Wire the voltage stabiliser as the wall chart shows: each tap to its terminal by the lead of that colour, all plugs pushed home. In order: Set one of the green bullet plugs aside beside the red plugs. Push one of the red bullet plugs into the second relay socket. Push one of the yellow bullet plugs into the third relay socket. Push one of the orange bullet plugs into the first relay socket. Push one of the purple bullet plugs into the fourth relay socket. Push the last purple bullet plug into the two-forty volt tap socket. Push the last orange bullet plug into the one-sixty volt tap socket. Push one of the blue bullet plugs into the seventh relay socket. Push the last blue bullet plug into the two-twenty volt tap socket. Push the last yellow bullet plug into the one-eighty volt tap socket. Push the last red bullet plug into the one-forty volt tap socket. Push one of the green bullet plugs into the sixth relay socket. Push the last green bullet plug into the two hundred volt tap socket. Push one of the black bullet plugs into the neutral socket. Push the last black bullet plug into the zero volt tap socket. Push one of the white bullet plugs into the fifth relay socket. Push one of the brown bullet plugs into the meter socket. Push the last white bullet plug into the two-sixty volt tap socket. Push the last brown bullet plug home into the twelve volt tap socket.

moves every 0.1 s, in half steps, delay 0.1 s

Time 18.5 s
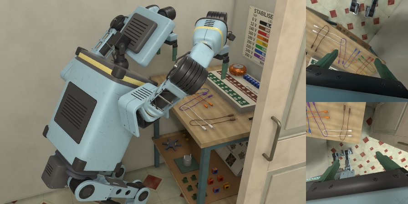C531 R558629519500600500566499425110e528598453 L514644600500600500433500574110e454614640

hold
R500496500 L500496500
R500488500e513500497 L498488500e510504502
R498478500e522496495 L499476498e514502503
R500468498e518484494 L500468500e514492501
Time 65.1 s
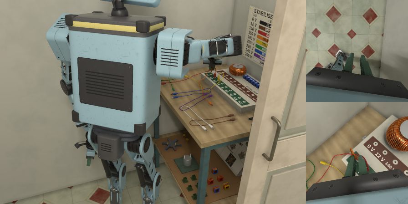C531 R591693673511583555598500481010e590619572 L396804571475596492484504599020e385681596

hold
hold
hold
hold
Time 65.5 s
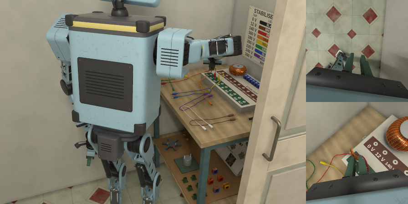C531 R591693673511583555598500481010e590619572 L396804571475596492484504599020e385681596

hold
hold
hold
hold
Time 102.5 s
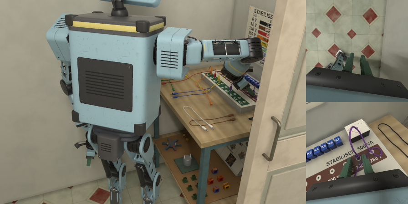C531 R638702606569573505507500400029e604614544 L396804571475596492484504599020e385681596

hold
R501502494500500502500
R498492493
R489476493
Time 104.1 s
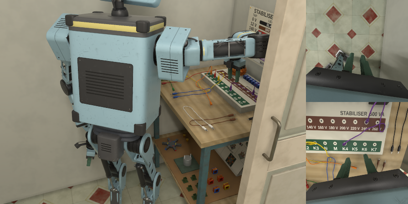C531 R605679603502600500560499420040e607603529 L396804571475596492484504599020e385681596

R423500485450450549500
R428508484448450543500
R432522485446452536500
R438546484447456530500
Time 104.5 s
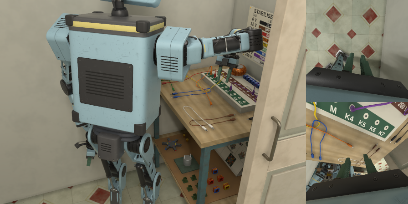C531 R590680600476589460586499448040e604603547 L396804571475596492484504599020e385681596

R446570484449458524500e442560617
R460580488457466516500e436568599
R473576493471476509500e443568572
R485560494484486504500
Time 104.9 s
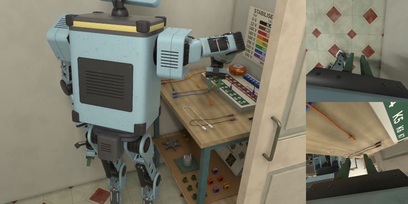C531 R579694597480565427597500474040e592615571 L396804571475596492484504599020e384681596

R493544496
R500522500
R500510500
hold
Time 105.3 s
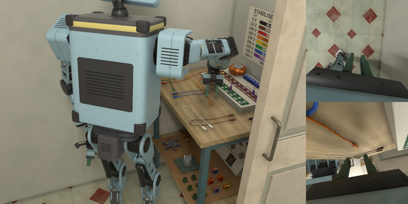C531 R578702596482561423598500478040e586623577 L396803571475596492484504599020e384681597

R500500500
hold
hold
R500514498500500500483
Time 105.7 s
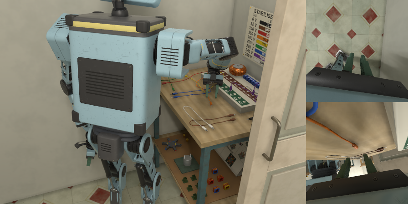C531 R578702596483562423598500478040e586624577 L396804571475596492484504599020e385681597

R501528496500498500500
R499536496
R501536496
R500530498
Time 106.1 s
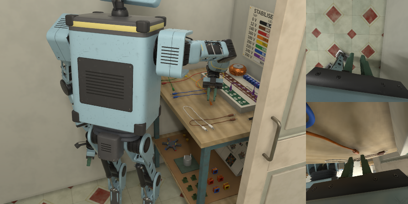C531 R578708596483562423598500479023e584627577 L396804571475596492484504599020e385681596

R500522500
hold
R500504500
hold
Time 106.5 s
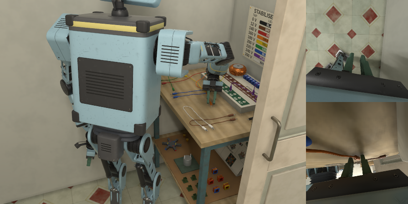C531 R578712596483562423598500479023e582630578 L396804571475596492484504599020e385681597

R500500500500500500477
hold
hold
hold
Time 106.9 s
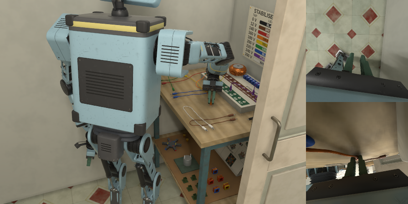C531 R578712596483562423598500479010e582630578 L396804571475596492484504599020e385681597

hold
hold
R500490500
R500476500
R501454502502502500500
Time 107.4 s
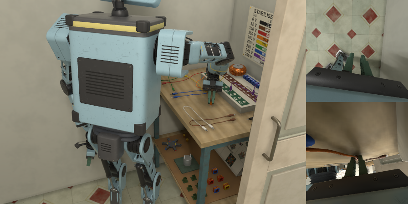C531 R578711596483562423598500479010e582630578 L396804571475596492484504599020e385681596

R506434508506504500500
R515416520516508496500e538428472
R525406533525514492500
R536406546536518488500
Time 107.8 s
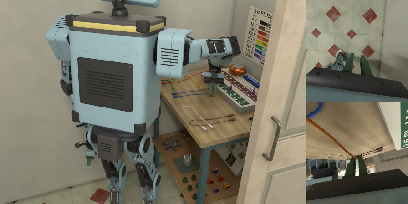C531 R580698598482567428597500476010e589619574 L396804571475596492484504599020e385681597

R544416556545522485500
R555442569555528479500
R564470580563532472500
R574490591567536463500e523472450
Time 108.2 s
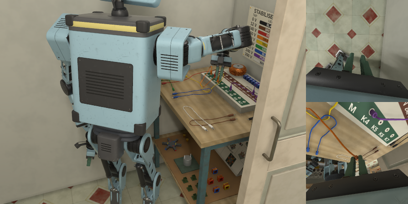C531 R589681610481588457592500460010e597605563 L396804571475596492484504599020e385681596

R581498597568538457500
R585500596566538451500
R588498594563536446500
R585498589558534442500
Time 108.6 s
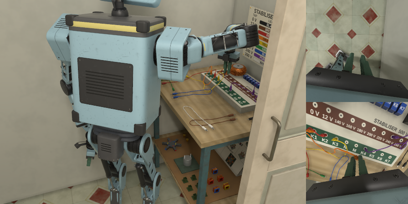C531 R606679630505600505577499436010e601601554 L396804571475596492484504599020e385681596

R577502579549532444500
R557518560537524458500
R537538540524516471500
R518556519512508484500
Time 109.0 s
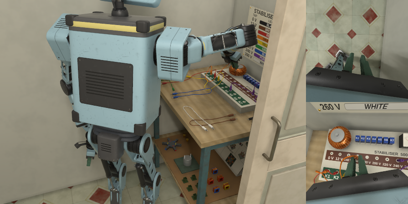C531 R621680646544583533559500419010e599603558 L396804571475596492484504599020e385681597

R505564505504502493500e487530526
R500554498
R499536498
R498518500
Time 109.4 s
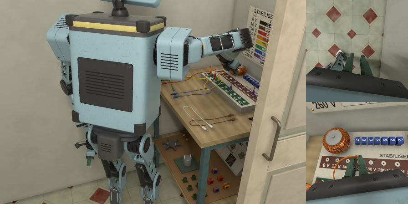C531 R624692649552578535556500417010e597609564 L396804571475596492484504599020e384681597

hold
hold
hold
R498506500497500503500
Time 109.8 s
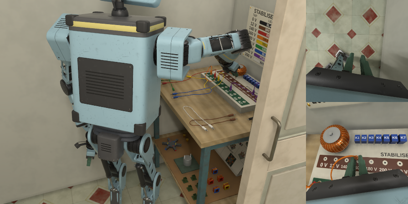C531 R624694649552578535556500417010e596611564 L396804571475596492484504599020e384681597

R496512499497500505500
R496516499
R500514500
R500514500
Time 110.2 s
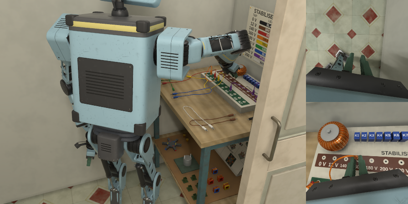C531 R623696648550580534556500417010e596611565 L396804571475596492484504599020e385681597

R498512500
R498512500
R500510500
R500512500
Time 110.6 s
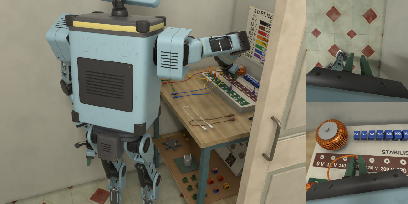C531 R623698648550579534556500417010e596613566 L396804571475596492484504599020e385681597

hold
hold
R502508500
R500502500
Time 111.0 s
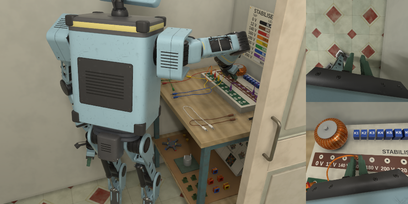C531 R623699648550579534556500417010e595613566 L396804571475596492484504599020e385681596

hold
hold
R502500500
R504498501
hold
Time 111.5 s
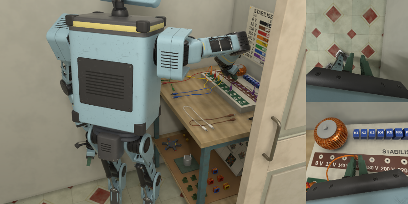C531 R623699648550580534556500417010e595613566 L396804571475596492484504599020e384681597

R503500505
R501500504
R499500504
R500502502
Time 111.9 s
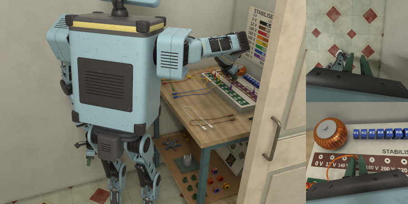C531 R623699648550580534556500417010e595614566 L396804571475596492484504599020e384681597

R502504500
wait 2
R501504502
hold
R501504502
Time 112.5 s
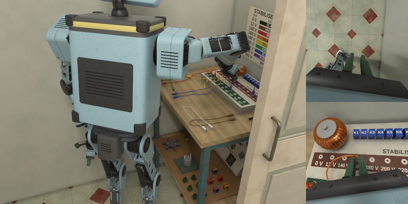C531 R623700648550580534556500417010e595614566 L396804571475596492484504599020e385681597

R501510502
R500516502
R500524502
R500528502
hold
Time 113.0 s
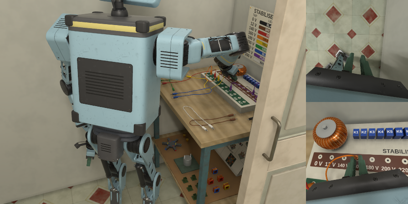C531 R623700648551579534556500417010e595614566 L396804571475597492484504599020e385681596

hold
R500512500
R500506500
hold
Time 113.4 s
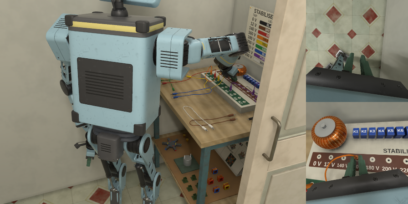C531 R623701648551579534556500417010e595615566 L396804571475596492484504599020e385681596

hold
R500506502
hold
R500506502500500502520
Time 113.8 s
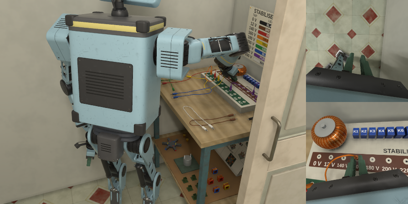C531 R623701648550579534556500417010e595615566 L396804571475596492484504599020e384681597

hold
hold
hold
R499498498
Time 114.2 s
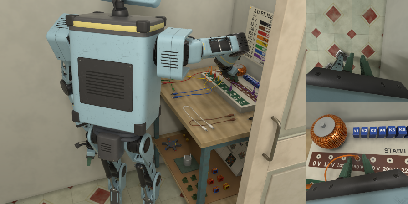C531 R623702649550580534556500417030e595615567 L396804571475596492484504599020e384681597

R497490497
R493478494
R486462490
R481448487
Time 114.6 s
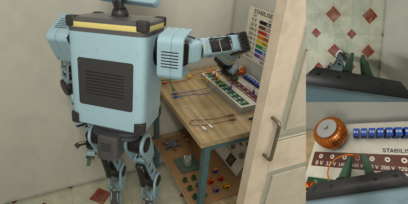C531 R622699648550580534556500417030e596614565 L396804571475596492484504599020e384681597

R473438485497500503500
R462438480494502509506
R438446474484506521500e505456487
R413458468477508533504e499460498
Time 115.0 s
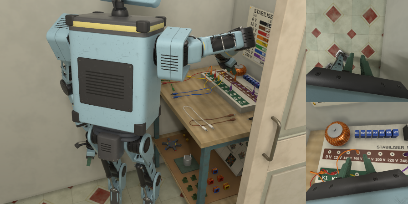C531 R615686644546583531555501417036e599606560 L396804571475596492484504599020e384681597

R388480463470508546500
R374502460467510556500
R366524458466512560500
R364536458466512562500
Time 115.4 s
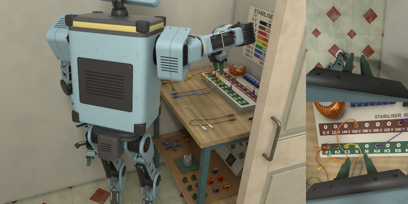C531 R591682636516598510550501413039e598601560 L396804571475596492484504599020e385681596

R362542457466510562500
R362542459468512562500e488546524
R362538459469512564500e487552519
R361532461473512565500e488562514
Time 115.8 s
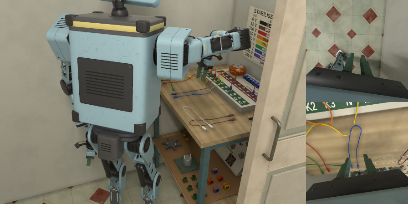C531 R562690626472595487542500409039e596608565 L396804571475596492484504599020e385681596

R365526462476512564500e485568509
R373526464477510560500e484574506
R403528476482508547500e482568506
R434538483487506534500e482560506
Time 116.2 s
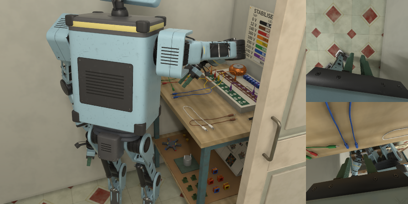C531 R535695619434571475536500407039e593622567 L396804571475596492484504599020e385681596

R465534491493504519500e484538504
R487530495
R498516500
hold
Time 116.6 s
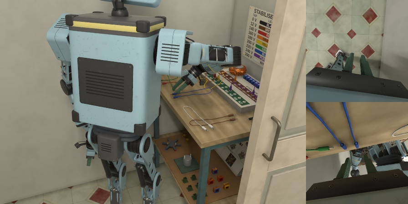C531 R529702617426561473534500406039e590631568 L396803571475596492484504599020e385681597

hold
R501514496500500500478
R502528492500498500500
R502536490
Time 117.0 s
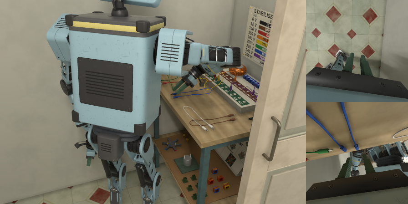C531 R529704616426561473534500406027e590632568 L396804571475596492484504599020e385681596

R501536494500498500500
R501530496
R500520498
R500510500
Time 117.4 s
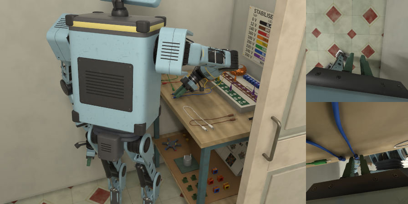C531 R529711615426561472535500406017e588636569 L396804571475596492484504599020e385681596

hold
hold
R500502500500500500482
hold
hold
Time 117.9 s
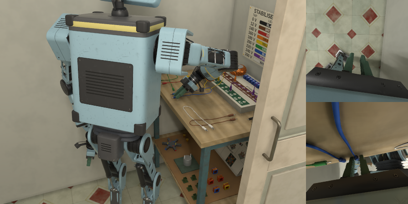C531 R529711615426561472535500406012e587636569 L396804571475596492484504599020e385681596

hold
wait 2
R498492501
R500480502
R506462500501502496500
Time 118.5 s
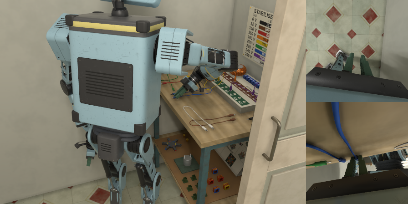C531 R529711615426561472535500406010e587636569 L396804571475596492484504599020e385681596

R516450496502502492500
R540450489507506481500
R568458482510512468500e548428448
R596464473513516456500e552418433
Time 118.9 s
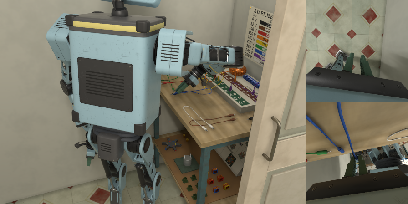C531 R533702614430567476533500406010e593628564 L396804571475596492484504599020e385681596

R613468469514518446500
R622470465513520441500
R624464465511522439500
R625462463507522438500
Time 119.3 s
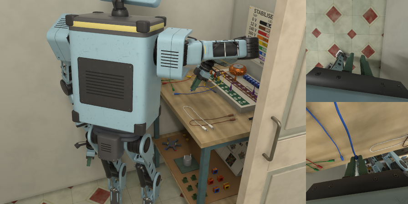C531 R556695608458590492519500402010e603612548 L396804571475596492484504599020e385681597

R627458464505520437500
R627456462504520437500e508472442
R628456460499522438500e503480453
R628460458497522437500e501488465
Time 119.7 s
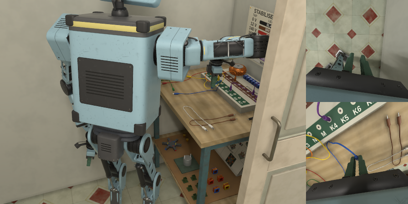C531 R582686600501600501504501400010e607605532 L396804571475596492484504599020e384681597

R626464458495522437500
R620482458493520438500
R606496463491518444500
R577520472491514461500e501522511
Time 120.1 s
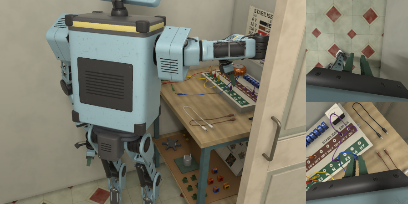C531 R609679591544590495488501401010e607603526 L396804571475596492484504599020e385681596

R548540483494508476500e499524518
R523556491e500518525
R507554498499500496500e498514524
R500548498e499516520
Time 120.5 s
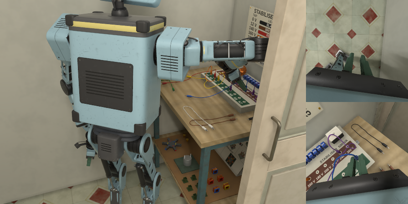C531 R620686587560579488481500402010e607607529 L396803572475597492484504599020e385681597

R500528500
R498516500
hold
hold
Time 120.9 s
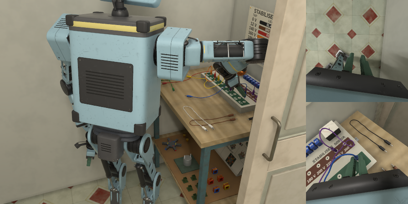C531 R621694587561578488481500402010e607610532 L396804571475596492484504599020e384681597

hold
hold
hold
hold
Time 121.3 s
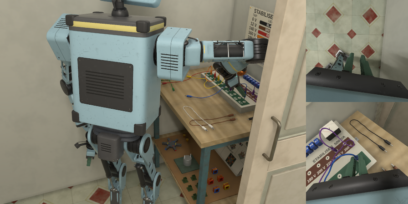C531 R620694587561579488481500402010e607610532 L396804571475596492484504599020e384681597

R502506500502500500500
R504512499501500502500
R504514499
R502512500
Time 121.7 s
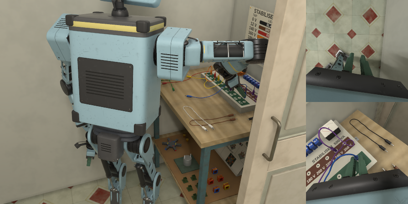C531 R621695587560579488481500402010e607610532 L396804571475596492484504599020e384681597

R500512500
R498512500
R498512500e498512500
R500510500e499514498
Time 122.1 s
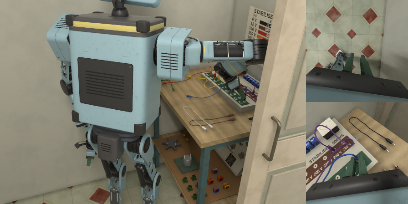C531 R621698587560579488481500402010e607611533 L396804571475596492484504599020e384681597

R500508500
hold
hold
hold
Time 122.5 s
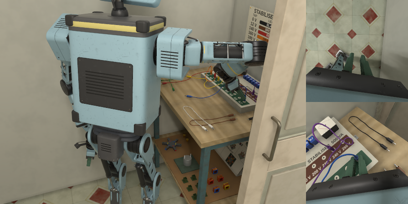C531 R621699587560579488481500402010e607613533 L396804571475596492484504599020e385681596

R500512500
R502520500
R502524500
R500526500
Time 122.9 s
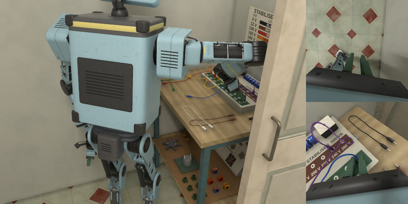C531 R621700587560579488480500402010e606613533 L396804571475596492484504599020e385681596

R502522500
hold
R502512500
R502506500
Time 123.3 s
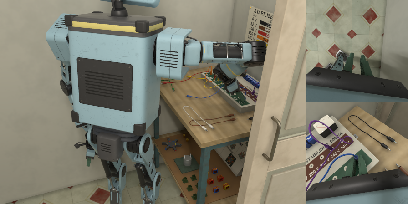C531 R621701587561578488480500402010e606614535 L396804571475596492484504599020e385681596

hold
hold
hold
hold
R500504500501500502520
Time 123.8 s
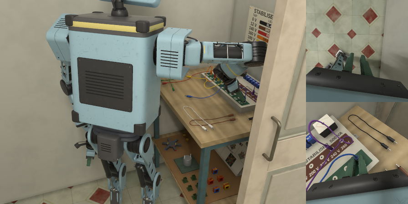C531 R621701587560579488481500402010e606614534 L396804571475596492484504599020e385681596

hold
R502504500
hold
R498494501
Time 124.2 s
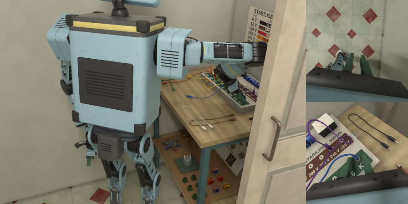C531 R621702587560579488481500402030e606614534 L396804571475596492484504599020e385681597

R493484502
R487470503
R481456503
R474444506500500502500
